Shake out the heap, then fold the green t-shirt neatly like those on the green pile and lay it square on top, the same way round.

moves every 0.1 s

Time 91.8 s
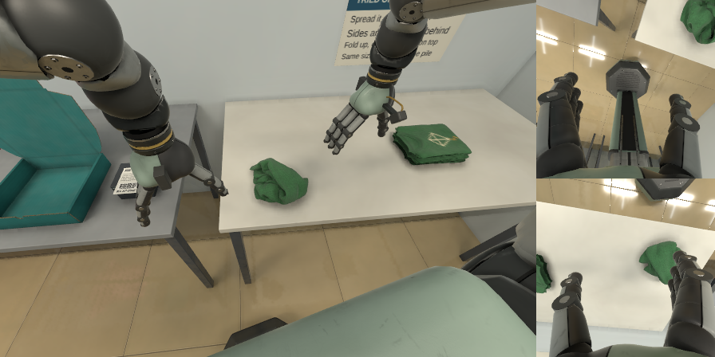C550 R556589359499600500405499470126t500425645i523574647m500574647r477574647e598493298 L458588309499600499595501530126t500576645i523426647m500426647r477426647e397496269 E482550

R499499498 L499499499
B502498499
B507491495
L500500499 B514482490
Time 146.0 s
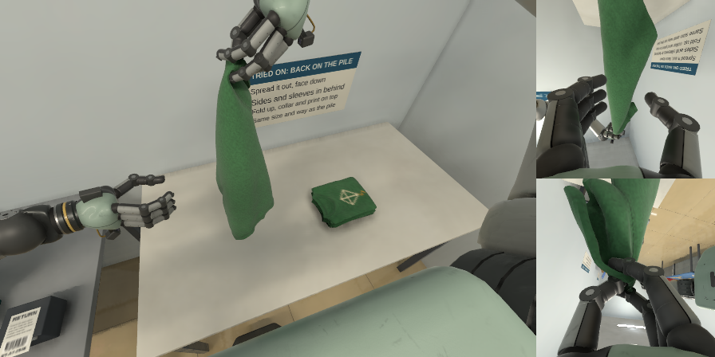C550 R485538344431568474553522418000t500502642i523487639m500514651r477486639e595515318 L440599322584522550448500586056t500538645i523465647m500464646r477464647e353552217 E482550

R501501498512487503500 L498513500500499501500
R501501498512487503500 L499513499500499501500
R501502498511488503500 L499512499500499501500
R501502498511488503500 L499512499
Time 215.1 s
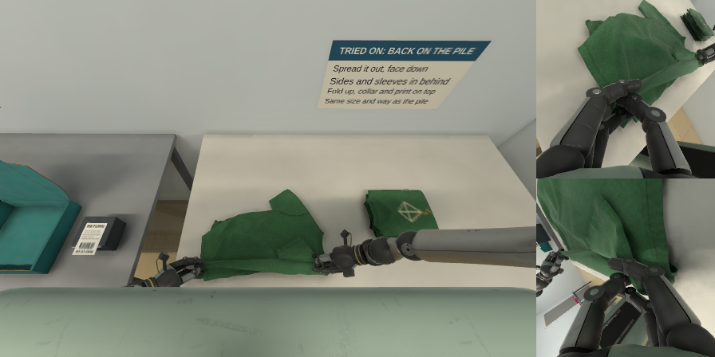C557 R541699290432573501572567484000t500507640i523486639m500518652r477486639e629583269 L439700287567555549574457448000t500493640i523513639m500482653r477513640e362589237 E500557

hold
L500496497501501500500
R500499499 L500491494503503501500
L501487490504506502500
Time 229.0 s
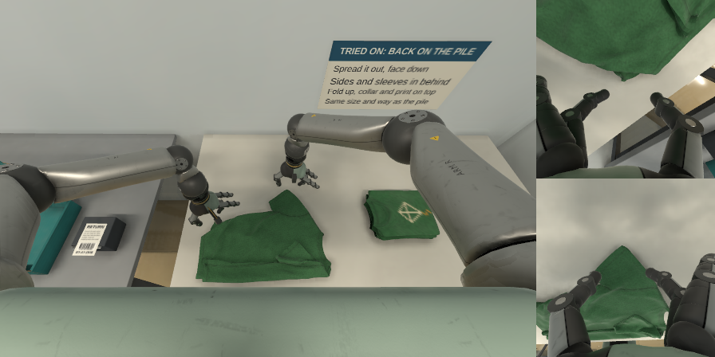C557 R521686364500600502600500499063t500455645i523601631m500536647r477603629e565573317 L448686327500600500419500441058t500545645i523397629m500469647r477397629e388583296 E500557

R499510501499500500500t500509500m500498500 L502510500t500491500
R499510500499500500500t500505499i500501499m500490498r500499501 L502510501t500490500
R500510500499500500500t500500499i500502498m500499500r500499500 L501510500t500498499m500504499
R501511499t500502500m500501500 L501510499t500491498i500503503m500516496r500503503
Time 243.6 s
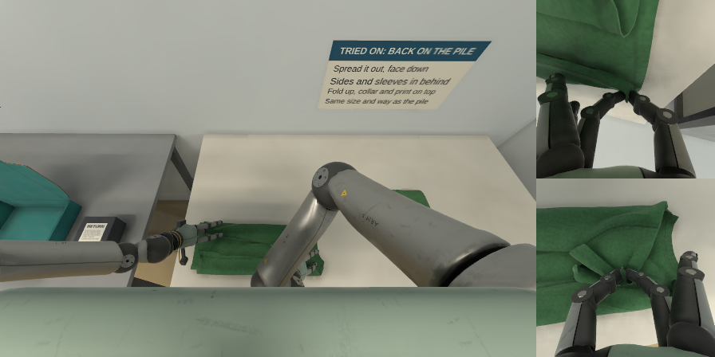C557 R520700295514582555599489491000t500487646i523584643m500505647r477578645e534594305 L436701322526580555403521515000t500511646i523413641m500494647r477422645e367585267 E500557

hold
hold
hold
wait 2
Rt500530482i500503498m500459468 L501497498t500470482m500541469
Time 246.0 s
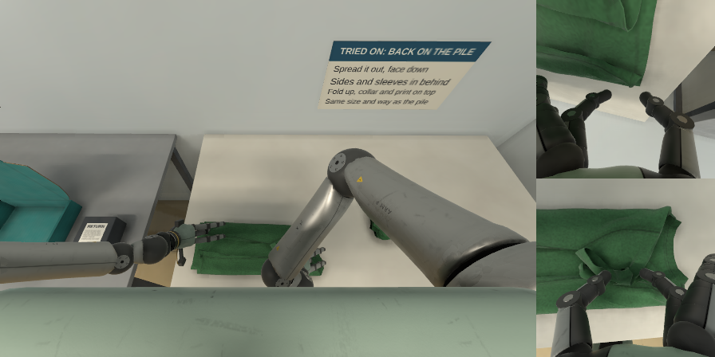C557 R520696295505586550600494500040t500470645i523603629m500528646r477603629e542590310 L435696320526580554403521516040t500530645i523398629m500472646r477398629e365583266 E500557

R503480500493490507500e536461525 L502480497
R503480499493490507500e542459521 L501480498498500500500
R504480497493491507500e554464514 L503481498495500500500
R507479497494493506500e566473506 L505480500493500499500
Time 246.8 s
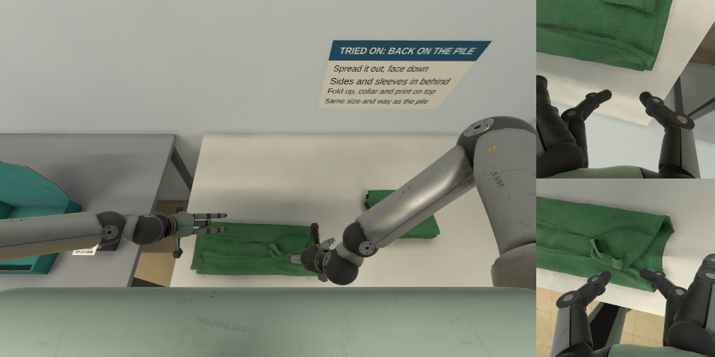C557 R529680293480592534597512522040t500470645i523603629m500528646r477603629e596570309 L440679320527588540404524513040t500530645i523398629m500472646r477398629e360572266 E500557

R529481494495493506500e577483451 L516481500491500499500
R532482493496493506500e570481444 L517483500491500499500
R536483491496493506500e563479436 L519483500492501499500
R537484490496494506500e556480428 L519484500492500500500
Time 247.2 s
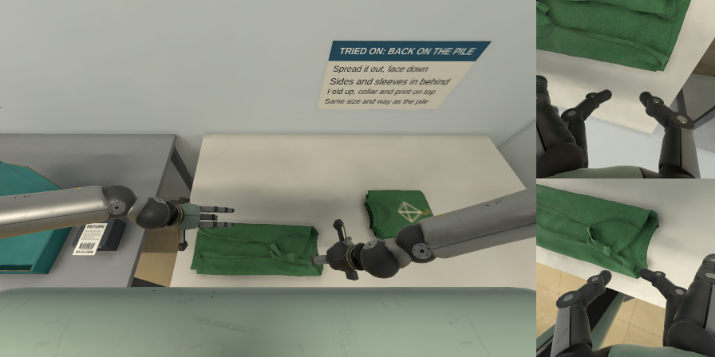C557 R543672290470592525593522531040t500470645i523603629m500528646r477603629e626562285 L447672320528592529404526510040t500530645i523398629m500472646r477398629e363569272 E500557

R531487491496495505500e541486434 L517487500493500500500
R524491493497496503500e525491449 L513490500495500500500
R513495496e511495474 L506495499497500500500
Re502499494
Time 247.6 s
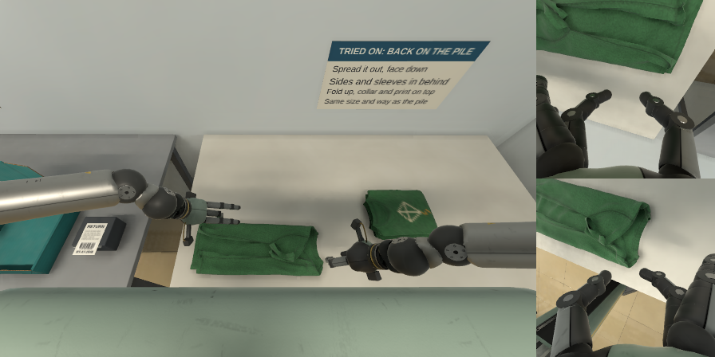C557 R551669288465591521590526534040t500470645i523603629m500528646r477603629e638557263 L451669320528593523404526508040t500530645i523398629m500472646r477398629e365569280 E500557

L499500500
hold
hold
hold
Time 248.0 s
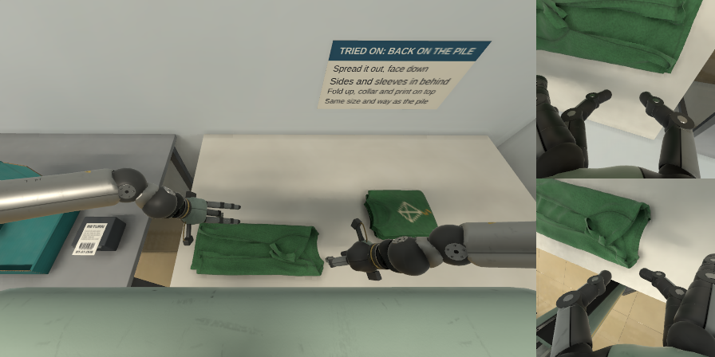C557 R551669288465591521590526534040t500470645i523603629m500528646r477603629e638557263 L451669320528593523404527508040t500530645i523398629m500472646r477398629e366569279 E500557

R500500498
R500500498 L500500498
hold
hold
hold
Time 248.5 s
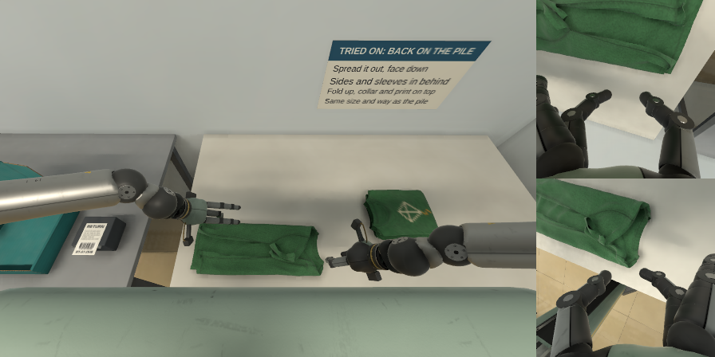C557 R551669288466592521590526534040t500470645i523603629m500528646r477603629e638557263 L451669320528593523404527508040t500530645i523398629m500472646r477398629e366569279 E500557

B498497498
B492489491
B482478482
B473468474
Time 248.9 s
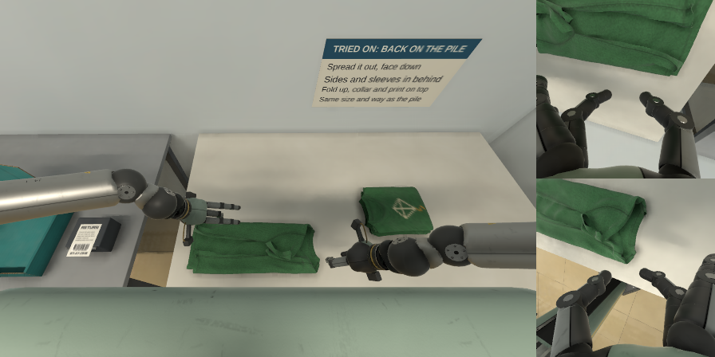C557 R552669287466592521590526534040t500470645i523603629m500528646r477603629e641557261 L453670319528593523404527508040t500530645i523398629m500472646r477398629e368569277 E500557

B466460467
B463456463
B463456464
B465459466
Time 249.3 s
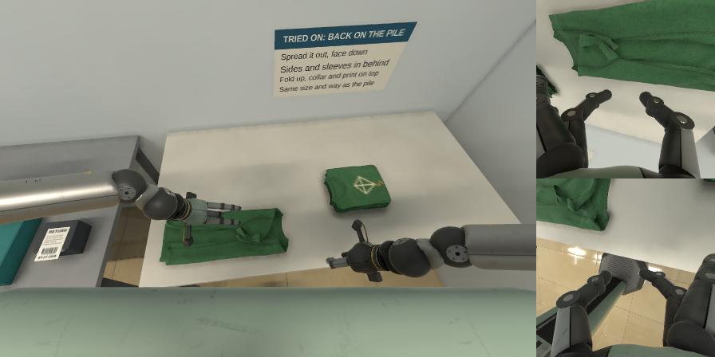C557 R551669288465591521590527534040t500470645i523603629m500528646r477603629e637557263 L451669320527593523404526508040t500530645i523398629m500472646r477398629e364569280 E500557

B470465471
B479475479
B488486488
hold
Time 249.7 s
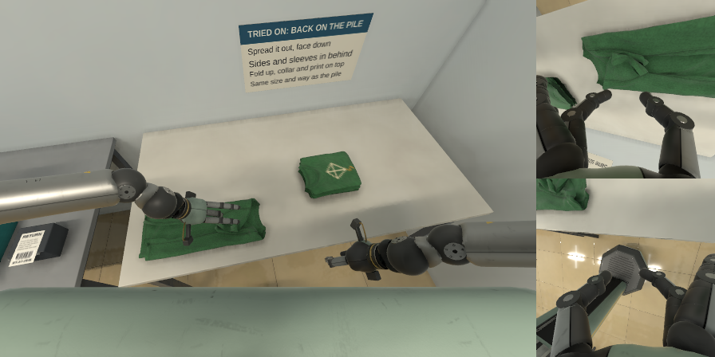C557 R550669289465591521590527534040t500470645i523603629m500528646r477603629e636558265 L450669321527593523404526508040t500530645i523398629m500472646r477398629e364569281 E500557

hold
hold
hold
hold
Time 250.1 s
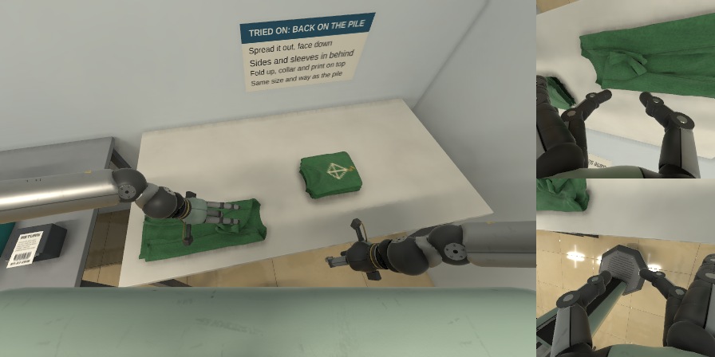C557 R552669288466592521590526534040t500470645i523603629m500528646r477603629e639557262 L452670320528593523404527508040t500530645i523398629m500472646r477398629e367569279 E500557

hold
hold
hold
hold
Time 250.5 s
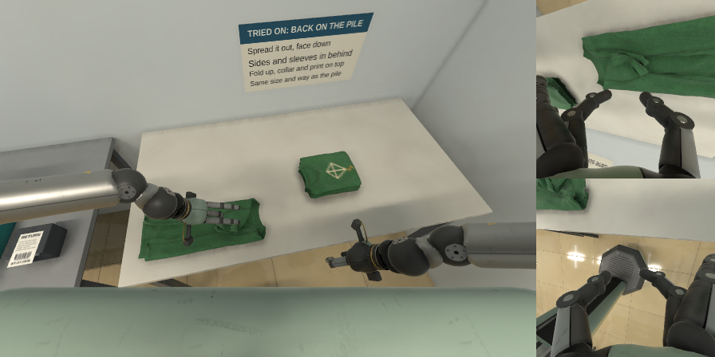C557 R551669288465591521590526534040t500470645i523603629m500528646r477603629e638557263 L451669320528593523404526508040t500530645i523398629m500472646r477398629e366569280 E500557

hold
R497501500498503500500t500498500m500503500 L502500501500497500500t500502500m500498500
R493502502496506501500e494504514 L505501503499493500500
R489504505493509502500e491507520 L507503507498488501500
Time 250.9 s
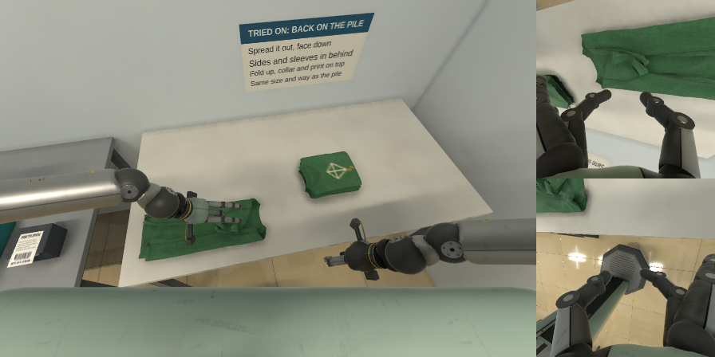C557 R551669288466592520591527531042t500470645i523603629m500529646r477603629e637558266 L452669320527593524404527505041t500530645i523398629m500471646r477398629e367570281 E500557

R486505508491511502500m500501500e488510523 L509504510497485501500
R485505509490512502500e488512521 L510504511497484501500m500499500
R485505508489513502500e488512519 L510504510497485501500
R484505507490513502500e487512519 L509504509498485501500
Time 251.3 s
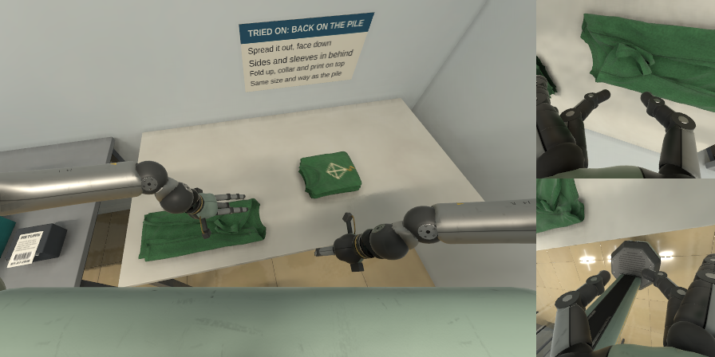C557 R544672292465593512594534508044t500468645i523603629m500531646r477603629e633563274 L456672325519595525405525480044t500532645i523398629m500470646r477398629e374574288 E500557

R484505507490513502500e485510521 L510504509498484501500
R485505507490512502500 L510504509497484501500
R485505508490512502500 L510504510497484501500
R485506509490513502500 L510504511497484501500
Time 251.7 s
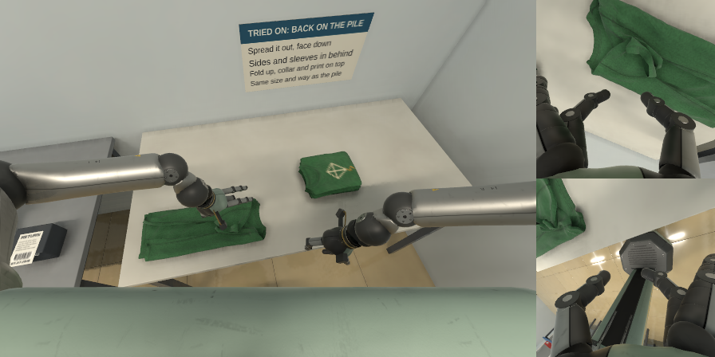C557 R537675296464593505592537484044t500468645i523603629m500531646r477603629e627567283 L461674330512596525413522457044t500532645i523398629m500470646r477398629e383577296 E500557

R485506508490513503500 L510504510497484501500
R485505508490513503500 L509504510498484501500
R485505507490512502500 L509504510498484501500
R484505507490512502500 L510504510497484501500
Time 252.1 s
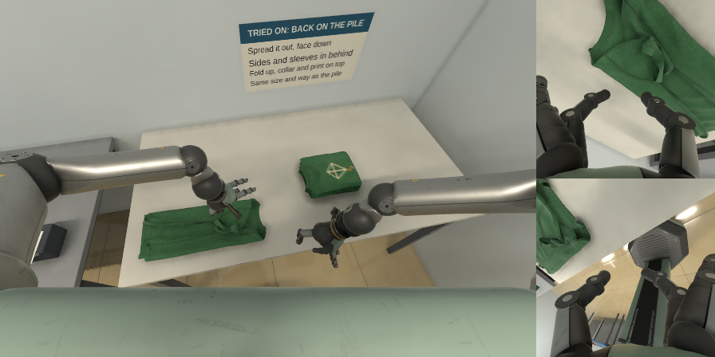C557 R531677299460592499586537464044t500468645i523603629m500531646r477603629e621570288 L464676334506597523424519438044t500532645i523398629m500470646r477398629e392581302 E500557

R485505508490512502500 L510504509497485501500
R485505508490513502500 L510504510497485501500
R484506508490513502500 L509504510497484501500
R484506508491513502500 L509504510498484501500e525502512
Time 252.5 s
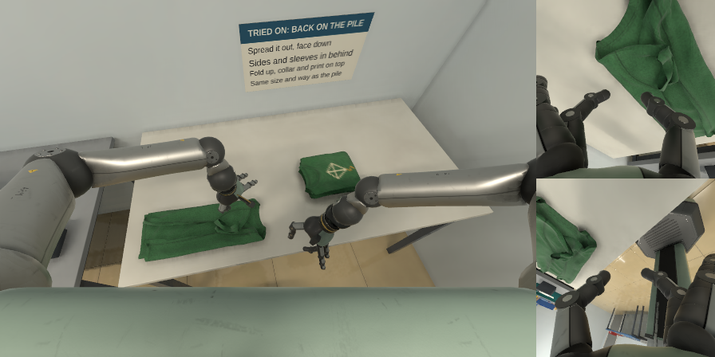C557 R523680303456589492574531440044t500468645i523603629m500531646r477603629e616574293 L469678339499598518443514419044t500532645i523398629m500470646r477398629e402584306 E500557

R485505508491513502500 L509504510498484501500
R485505507490513503500 L510504511497484501500e527499512
R485506508490512503500 L510504510497485501500e527495513
R485506507490512502500 L510503511498485501500e526496511
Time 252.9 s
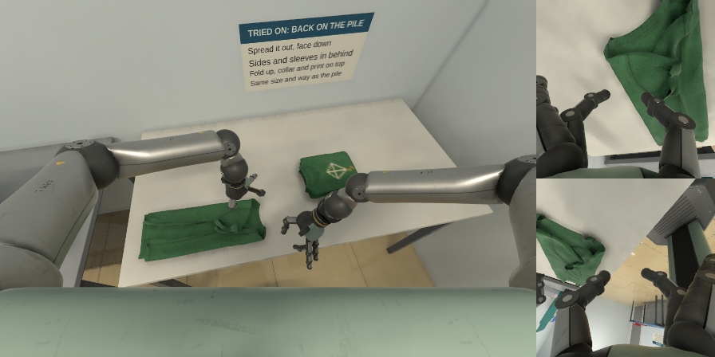C557 R517683307450586487560524423044t500468645i523603629m500531646r477603629e611578295 L473680344493599513463510408044t500532645i523398629m500470646r477398629e413583311 E500557

R485505508490513502500 L509504510498484501500e526497509
R484505508490513502500 L509504510497484501500e527495509
R484506507491513502500 L509504511497484501500e527497507
R484506507490513502500 L509504512498484501500
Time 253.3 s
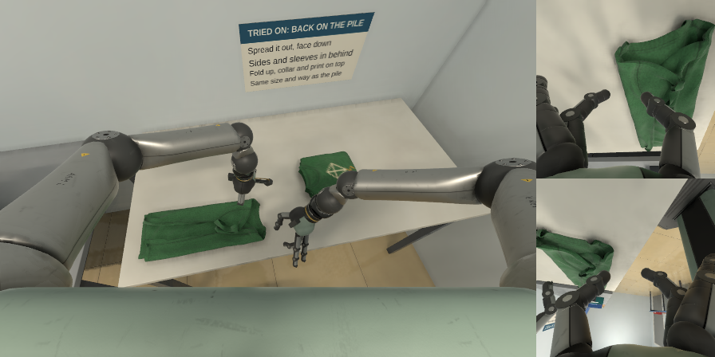C557 R511685310445582485545514412044t500468645i523603629m500531646r477603629e607583296 L477682348489599508483506402044t500532645i523398629m500470646r477398629e424582315 E500557

R484506507490513503500 L509504511498484501500
R485505507490513502500 L509504510498485500500
R485505507491512502500 L509504509497485500500
R487504506493510502500 L507503508498487501500
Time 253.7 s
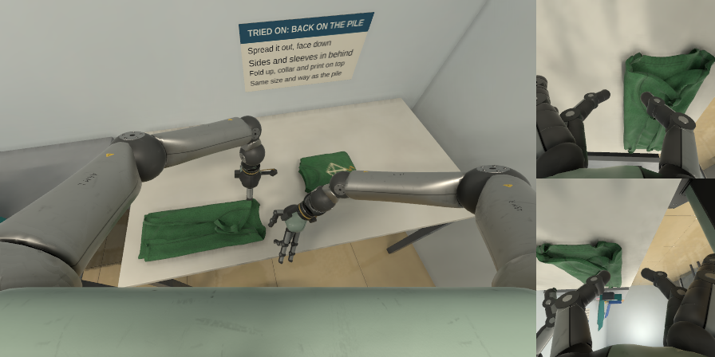C557 R503688314439577484525499403044t500468645i523603629m500531646r477603629e602588296 L481685353487599500510501400044t500532645i523398629m500470646r477398629e436583315 E500557

R491503504495507502500 L505501505499491501500
R495501501497504501500 L502500502500496500500
hold
hold
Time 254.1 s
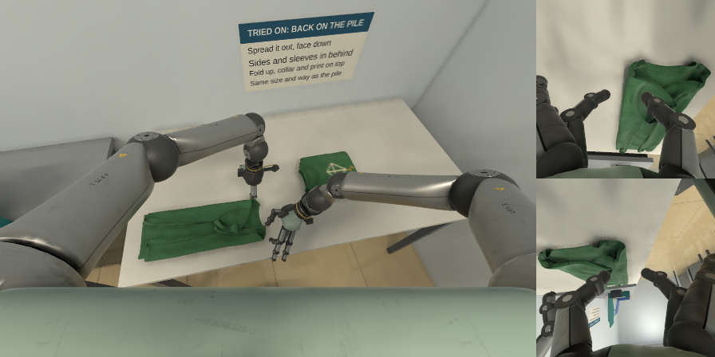C557 R501689316436575484518494402044t500468645i523603629m500531646r477603629e601590296 L483685355486599497518500402044t500532645i523398629m500470646r477398629e441583315 E500557

L499499499500500500500
L499499499
hold
R500500499 L499500498
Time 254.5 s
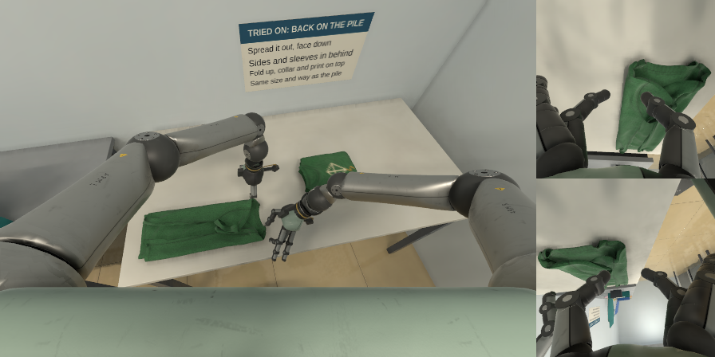C557 R501689316436575484518495402044t500468645i523603629m500531646r477603629e601590296 L483685355486599497518500402044t500532645i523398629m500470646r477398629e441583315 E500557

R498503499 L499503498
R495507498500500499500 L499508497
R492512497499500499500 L499515496
R490515497 L499519496
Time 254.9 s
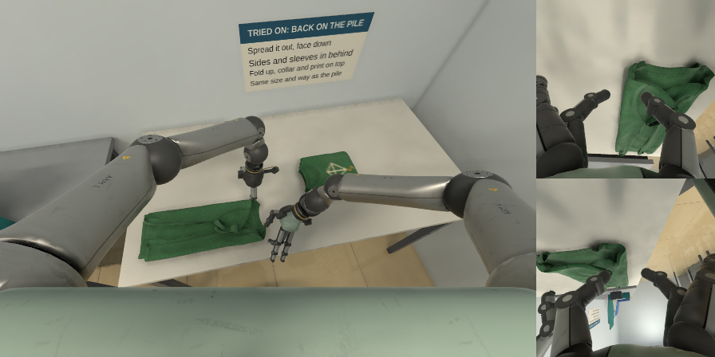C557 R500691316437576484518494402044t500468645i523603629m500531646r477603629e598592296 L483688355486599497518500402044t500532645i523398629m500470646r477398629e442585314 E500557

R489518497499500499500 L499521496
R489517497 L499520496
R490517497500500499500 L500521495
R490517497499500499500 L499520496501500500500
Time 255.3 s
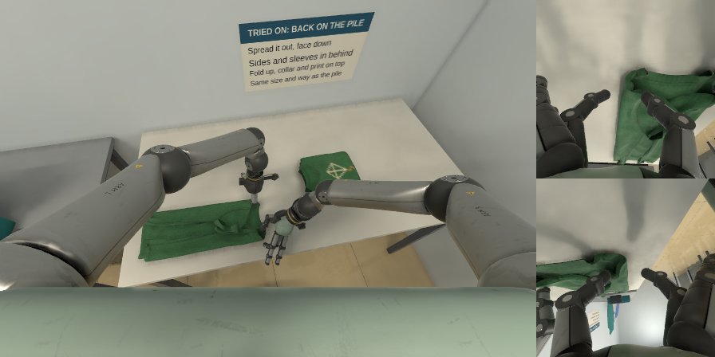C557 R495700314437576483518492402044t500468645i523603629m500531646r477603629e592597297 L483699353486599497518500402044t500532645i523398629m500470646r477398629e447589312 E500557

R491513498 L499516496
R494509498500500499500 L499510498
R497505498 L499505498
hold
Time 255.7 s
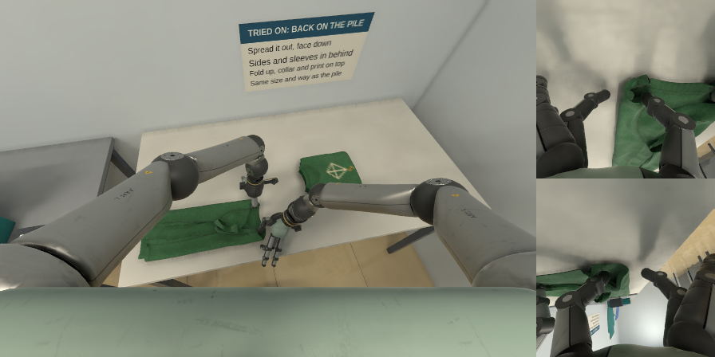C557 R492704314438576482518491402044t500468645i523603629m500531646r477603629e587600297 L483704353486599497518500402044t500532645i523398629m500470646r477398629e450592310 E500557

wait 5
Rt500499501
hold
hold
L498499498
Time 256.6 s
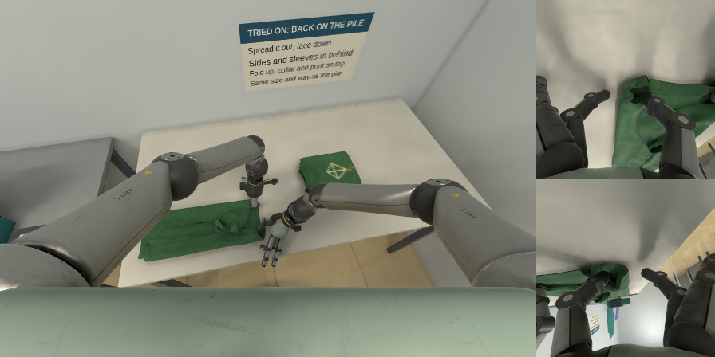C557 R492704314438577482518492402045t500468645i523603629m500531646r477603629e587600297 L483704353486599498518500402044t500532645i523398629m500470646r477398629e450592310 E500557

L498500498
R499501499 L499501498
hold
Rt500499500 L499500499
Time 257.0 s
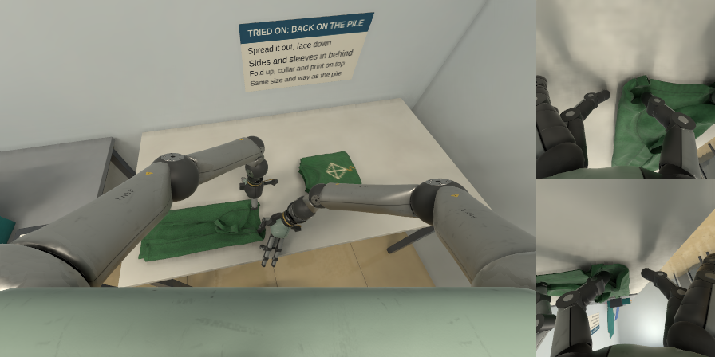C557 R492704314438577482518492402045t500468645i523603629m500531646r477603629e587600297 L483705353486599498518500402044t500532645i523398629m500470646r477398629e450593310 E500557

L499501499
L499501498
R499501499 L499501498
L498501499t500501500
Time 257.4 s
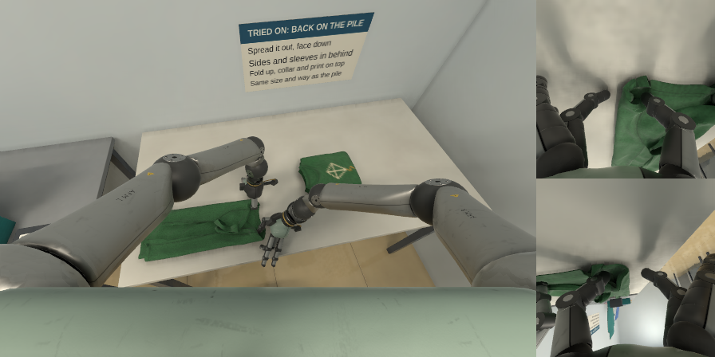C557 R492704314438577482518492402044t500468645i523603629m500531646r477603629e587600297 L483705353486599497518500402044t500531645i523398629m500470646r477398629e451593309 E500557

R499501498
Rt500498500
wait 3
R499501499
Lt500501500
hold
Lt500502501
hold
Rt500502500m500497500 Lt500497500m500503500
Rt500504500m500495500 L499500498t500495500m500505500
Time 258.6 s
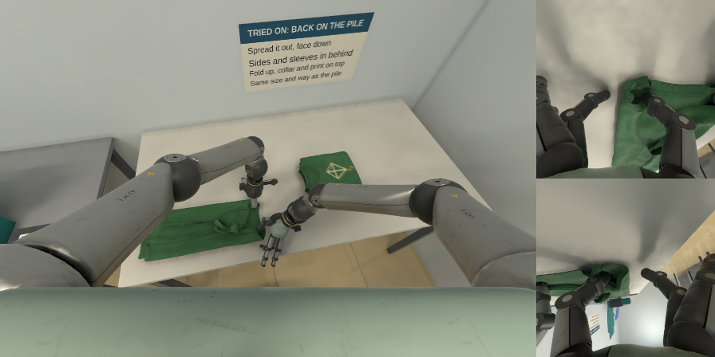C557 R492704314438576483518492402043t500468645i523603629m500530646r477603629e587600297 L483705353486599497518500402043t500532645i523398629m500471646r477398629e451593309 E500557

hold
Rt500504500m500495500 Lt500495500m500505500
Rt500504500m500495500 Lt500495500m500505500
Rt500504500m500495500 Lm500505500
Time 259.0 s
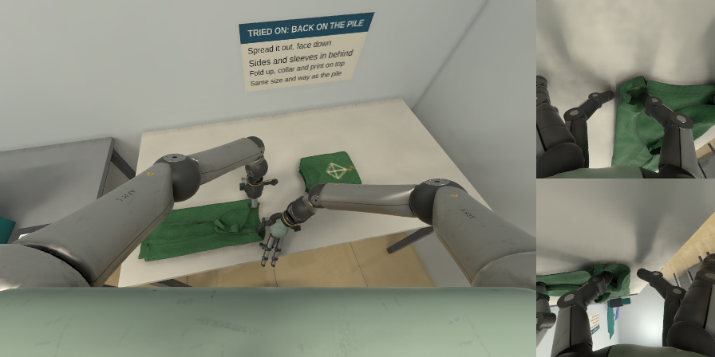C557 R492704314438576482518492402034t500472645i523603629m500524646r477603629e587600297 L483705353486599497518500402033t500527645i523398629m500476646r477398629e451593309 E500557

Rt500504500m500495500 Lt500495500m500505500
Rt500504500m500495500 Lt500495500m500505500
Rt500504500m500495500 Lm500505500
Rt500504500m500495500 Lt500495500m500505500
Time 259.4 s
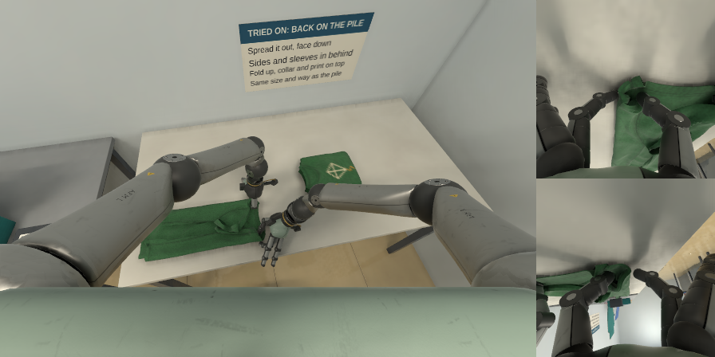C557 R492704314438576482518492402026t500474645i523603629m500518646r477603629e587600297 L483705353486599497518500402024t500524645i523398629m500482646r477398629e451593309 E500557

Rt500505500m500495500 Lt500495500m500505500
Rm500495500 Lt500495500m500505500
Rt500505500m500495500 Lt500495500m500505500
Rt500505500m500495500 L498500500t500500499m500505500
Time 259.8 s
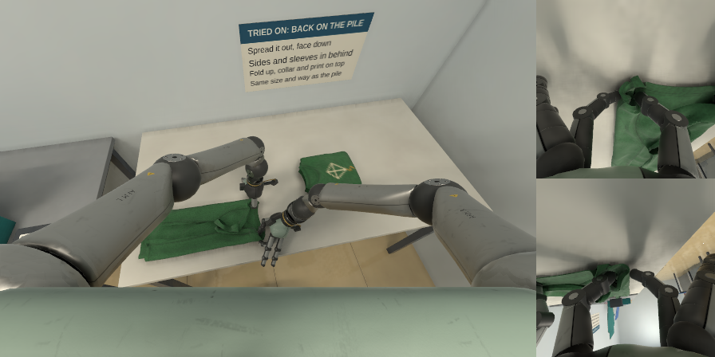C557 R492704315438576482518492402018t500477645i523603629m500513647r477603629e587600297 L483705353486599497518500402017t500522645i523398629m500487647r477398629e451593310 E500557

Rt500505500m500495500 Lm500505500
Rt500506500m500495500 Lm500505500
Rt500506500m500495500 Lm500505500
Rt500506499m500495500 Lt500501500m500505500
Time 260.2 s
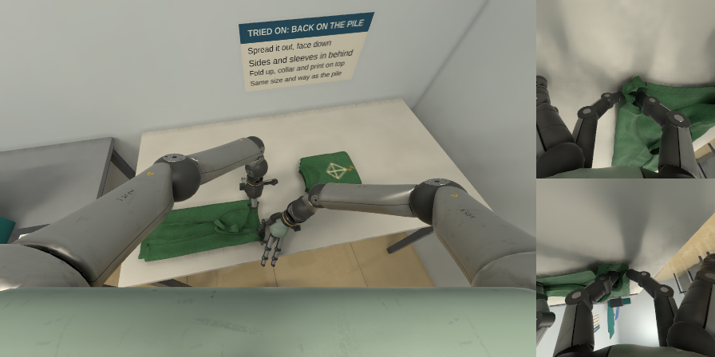C557 R492704314438576482518492402010t500480646i523603629m500508647r477603629e587600297 L483705353486599497518500402014t500524644i523398629m500492647r477398629e451593309 E500557

Rt500507499m500495500 Lm500505500
R499501497t500507499m500495500 Lm500505500
Rm500494500 Lm500505500
Rt500502499m500497499 Lt500489497i500501501m500515492r500502502
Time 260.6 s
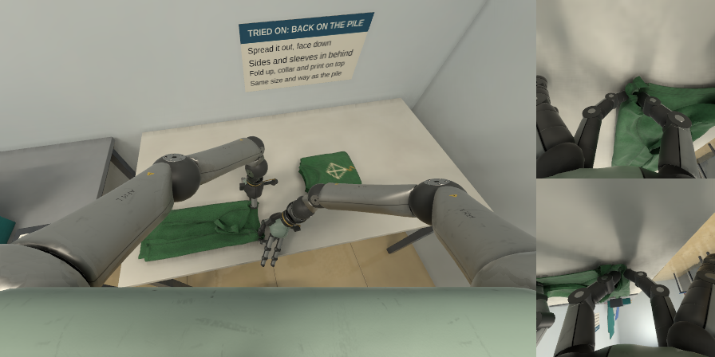C557 R492704314438576482518492402003t500484646i523603629m500504648r477603629e586600297 L483705353486599497518500402009t500525645i523398629m500498647r477398629e451593309 E500557

Rt500513495i500498501m500481490r500498502 Lt500478492i500503503m500529480r500504503
Rt500524488i500495504m500467477r500495504 Lt500470487i500505504m500536470r500506505
Rt500531483i500493505m500460468r500492506 L499500499t500472487i500506505m500532473r500506505
R500501498i500494505r500493506 Li500506505m500531474r500506505
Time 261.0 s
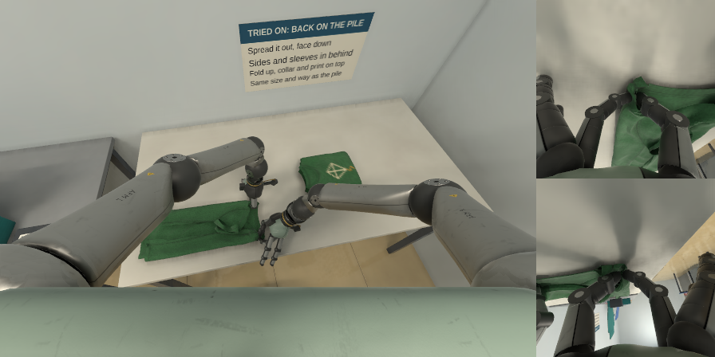C557 R492705314438576482518492402000t500485645i523599632m500502646r477598633e586600297 L483705353486599497518500402000t500521644i523402632m500504643r477403633e451593309 E500557

R500501498i500494505r500494505 Li500506505m500532474r500507505
Ri500493505r500493505 Li500507505r500507504
Ri500493504 L499500499i500507504r500507504
Ri500493504 Li500507504r500507504
